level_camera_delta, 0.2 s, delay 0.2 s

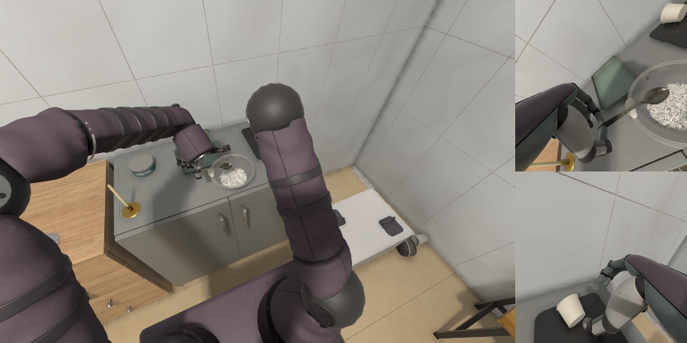R 51 581 789, -34 87 36, 40 -21 89, 68, tips 15 0 140, 24 84 141, 6 84 141, -9 32 70, -22 32 62. L -215 584 473, -11 99 -6, 45 0 -89, 0, tips 16 -31 121, 17 -50 122, 7 -36 69, -9 -35 60, -22 -34 54. Camera 692, 0 77 63, 100 0 0

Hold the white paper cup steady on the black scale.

R472497513485533484501t500500500i500500500m500500500r500500500l500500500 L500500500500500500501t500497498i500503498m500500500r500500500l500500500
